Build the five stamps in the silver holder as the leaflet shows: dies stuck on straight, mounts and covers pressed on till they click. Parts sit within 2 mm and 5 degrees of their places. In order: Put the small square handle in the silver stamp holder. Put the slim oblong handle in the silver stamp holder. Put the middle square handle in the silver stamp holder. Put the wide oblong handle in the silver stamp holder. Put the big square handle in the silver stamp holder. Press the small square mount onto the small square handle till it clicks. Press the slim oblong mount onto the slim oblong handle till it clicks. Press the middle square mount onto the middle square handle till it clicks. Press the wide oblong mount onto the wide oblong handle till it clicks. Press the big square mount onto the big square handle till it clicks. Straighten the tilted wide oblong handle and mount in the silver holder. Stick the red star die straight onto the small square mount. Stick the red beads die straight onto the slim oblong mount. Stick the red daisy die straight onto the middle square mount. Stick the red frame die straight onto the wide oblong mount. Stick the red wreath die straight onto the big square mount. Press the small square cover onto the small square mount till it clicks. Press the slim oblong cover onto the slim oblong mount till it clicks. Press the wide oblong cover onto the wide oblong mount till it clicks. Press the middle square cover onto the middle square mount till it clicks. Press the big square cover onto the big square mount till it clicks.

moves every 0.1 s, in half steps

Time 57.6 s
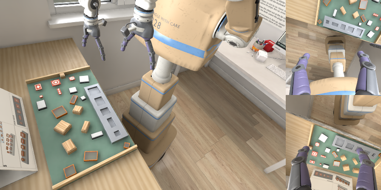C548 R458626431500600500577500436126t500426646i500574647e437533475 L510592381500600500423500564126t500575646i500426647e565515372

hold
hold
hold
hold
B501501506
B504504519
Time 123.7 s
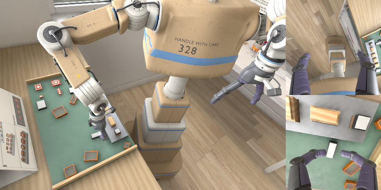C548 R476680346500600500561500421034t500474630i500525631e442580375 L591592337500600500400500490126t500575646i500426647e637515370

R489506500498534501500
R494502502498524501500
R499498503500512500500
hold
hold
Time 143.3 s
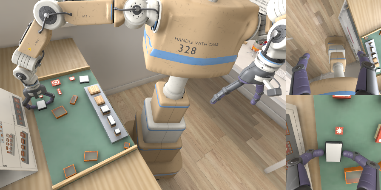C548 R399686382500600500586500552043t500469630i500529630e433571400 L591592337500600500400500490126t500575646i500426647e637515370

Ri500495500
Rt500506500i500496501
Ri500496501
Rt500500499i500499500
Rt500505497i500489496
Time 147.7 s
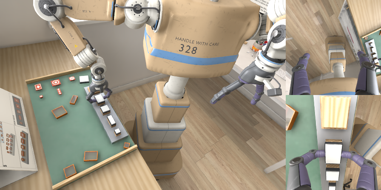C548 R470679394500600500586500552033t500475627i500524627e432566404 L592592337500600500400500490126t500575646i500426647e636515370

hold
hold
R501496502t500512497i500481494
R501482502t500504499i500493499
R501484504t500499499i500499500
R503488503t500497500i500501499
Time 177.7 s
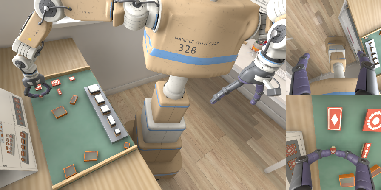C548 R394681395500600500586500552009t500486630i500512630e432567406 L591592337500600500400500490126t500575646i500426647e637515370

R517480495t500505498i500493497e500484511
R532480487
R553482481
R567484473
R577484467
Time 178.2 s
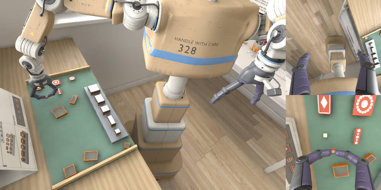C548 R406677390499600500586500552009t500487630i500512631e432562412 L591592337500600500400500490126t500575646i500426647e637515370

R577484467
R577486467
R579488466
R580488468
R582488467
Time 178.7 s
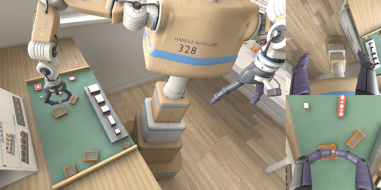C548 R426675381499600500586500552008t500487630i500512631e432559413 L591592337500600500400500490126t500575646i500426647e637515370

R579488466
R579490466
R580490468
R578492469
R579492466
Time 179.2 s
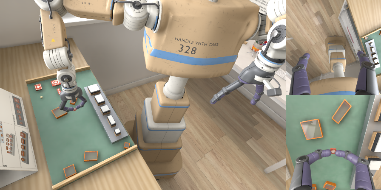C548 R446673371500600500586500552008t500487630i500512631e432562408 L591592337500600500400500490126t500575646i500426647e637515370

R577492467
R579492466
R579492466
R578494469
R578494469
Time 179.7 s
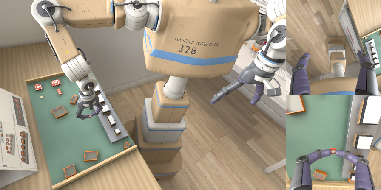C548 R466672362500600500586500552009t500487630i500512631e433570394 L591592337500600500400500490126t500575646i500426647e637515370

R578494469e526528425
R580496468
R579496466
R581496466
R577496467e551520422
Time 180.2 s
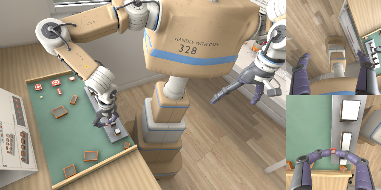C548 R486671353500600500586500552009t500487630i500512631e442577374 L592592337500600500400500490126t500575646i500426647e637515370

R572498471500498500500e552516430
R559500476e546510443
R543500485e535510463
R526502494
R513504499
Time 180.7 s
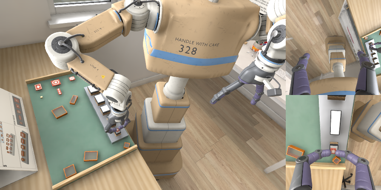C548 R498672348500600500585500552009t500487630i500512631e452580361 L592592337500600500400500490126t500575646i500426647e637515370

hold
hold
hold
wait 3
R503500503
R503502503
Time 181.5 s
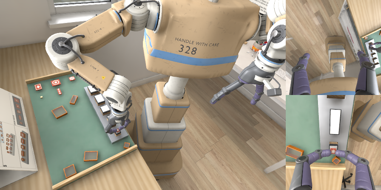C548 R498673348500600500585500552009t500487630i500512631e453581361 L591592337500600500400500490126t500575646i500426647e637515370

R503504503
R501502502
R501500502
R501500502t500504497i500495497
Rt500501499i500498499
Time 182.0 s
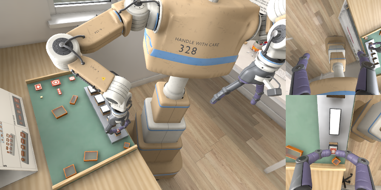C548 R498674348500600500585500553009t500487630i500513631e453582361 L592592337500600500400500490126t500575646i500426647e637515370

Rt500499500i500501500
Rt500496500i500503500
hold
Rt500498500
hold
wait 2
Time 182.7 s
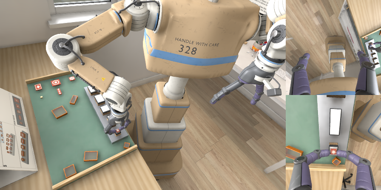C548 R498674348500600500585500553015t500484630i500515631e453582361 L591592337500600500400500490126t500575646i500426647e637515370

hold
R503494503
R503490503
R501488502t500506500i500495500
R501490502
R501492502i500495500
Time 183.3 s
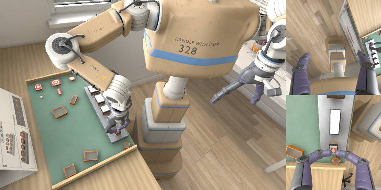C548 R498673348500600500585500552006t500489630i500512631e453581361 L591592337500600500400500490126t500575646i500426647e637515370

Rt500504500i500495500
Ri500495500
R503498503t500503500i500495500
R503500503t500504500i500495500
R501502504t500500499i500499499
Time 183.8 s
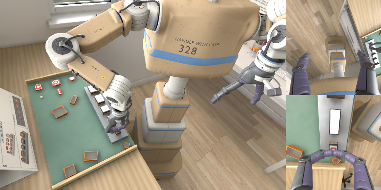C548 R498673348500600500585500552000t500493631i500506631e453581361 L591592337500600500400500490126t500575646i500426647e637515370

R501504504t500502498i500495497
R501506502t500502498
R501504502i500496498
R501504502t500504499i500494498
Rt500505498i500493497
hold
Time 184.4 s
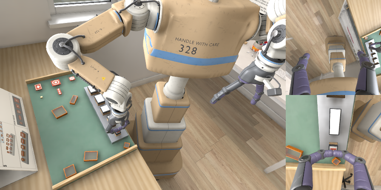C548 R498674348500600500585500553000t500493629i500505629e453582361 L592592337500600500400500490126t500575646i500426647e636515370

Ri500493497
hold
hold
R501496502t500503499i500494498
R500490504t500501500i500498499
R494486507t500497501i500503501
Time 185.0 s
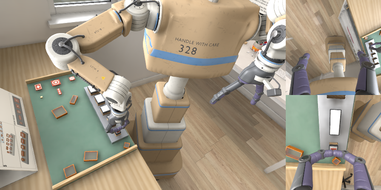C548 R498673348500600500585500553000t500493630i500506630e452581361 L591592337500600500400500490126t500575646i500426647e636515370

R484484515t500496501i500505501
R461486531i500504500
R436488549t500495500i500506500
R415494562t500492500i500508500
R408498567
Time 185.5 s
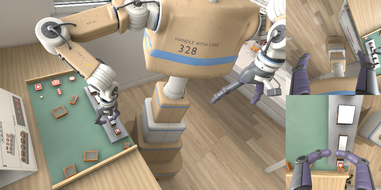C548 R483671359500600500585500552012t500485630i500514631e442577375 L591592337500600500400500490126t500575646i500426647e637515370

R405502570i500505500
R407504569
R406506568
R408508567
R405512570
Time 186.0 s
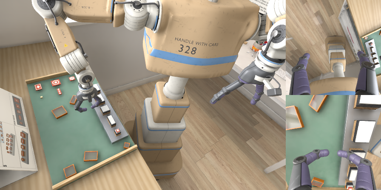C548 R458673376500600501585500552019t500482630i500517631e432566402 L592592337500600500400500490126t500575646i500426647e637515370

R405514568e496464577
R406514568e502470564
R408512567
R405512568
R408512567
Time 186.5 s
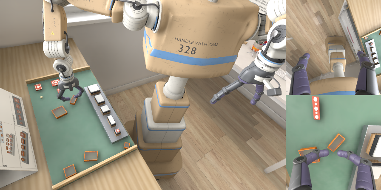C548 R433678393500600500585499552019t500482630i500517631e432558418 L591592337500600500400500490126t500575646i500426647e637515370

R410512566
R413510563
R427508555
R449504540
R474502521
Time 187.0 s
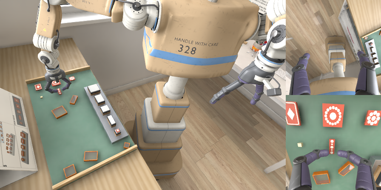C548 R414681406501600500585499553019t500482630i500517631e432558419 L591592337500600500400500490126t500575646i500426647e637515370

R489500511
hold
hold
R503496501
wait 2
R503502501
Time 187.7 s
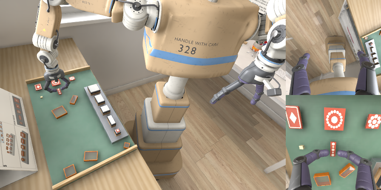C548 R413681407500600500585500553019t500482630i500517631e432558418 L591592337500600500400500490126t500575646i500426647e637515370

R503506501
R503508501
R503506501
R501504502
R501500502498502501500
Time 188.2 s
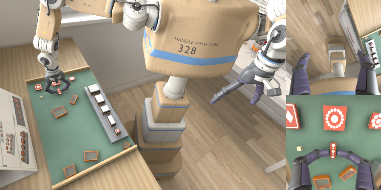C548 R413683407500600500585500552019t500482630i500517631e432560417 L591592337500600500400500490126t500575646i500426647e637515370

hold
R503496503500500500500
hold
Rt500506500i500495500
hold
Rt500506500i500495500
Rt500499500i500495500
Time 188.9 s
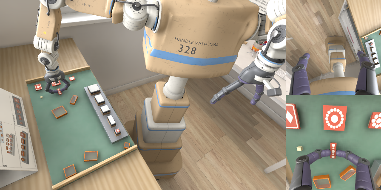C548 R413683407500600500585500552010t500486631i500513631e432560417 L591592337500600500400500490126t500575646i500426647e637515370

Ri500495500
Rt500500498i500498498
Rt500504497i500496497
Ri500497497
R501494502t500505499i500495498
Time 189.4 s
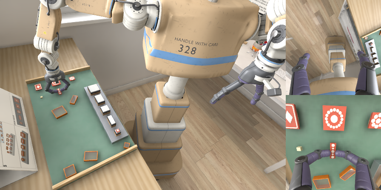C548 R413683407500600500585500552009t500486629i500512630e432560417 L591592337500600500400500490126t500575646i500426647e637515370

R501490502t500505498i500494497
R503484501i500493497e501496514
R503480501i500492496
R509478496
R522480491
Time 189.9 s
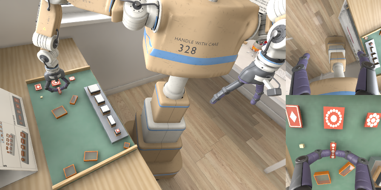C548 R414680406500600500585500552009t500486630i500512631e433558420 L591592337500600500400500490126t500575646i500426647e637515370

R541482479
R556484469
R569484462
R574484460
R575484461
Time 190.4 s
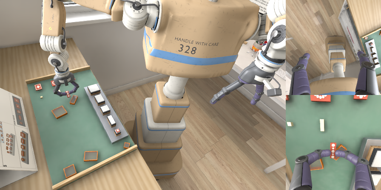C548 R430676397500600500585500552009t500486630i500512631e433555421 L592592337500600500400500490126t500575646i500426647e637515370

R574486460
R576486459
R574488460
R576488459
R575490457
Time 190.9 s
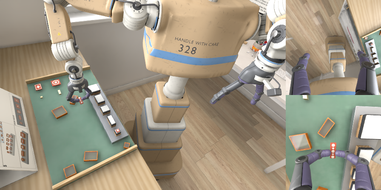C548 R449673386500600500585500552009t500486630i500512631e432558415 L591592337500600500400500490126t500575646i500426647e637515370

R575490457
R576490459
R576490459500502500500
R576492459
R574494460
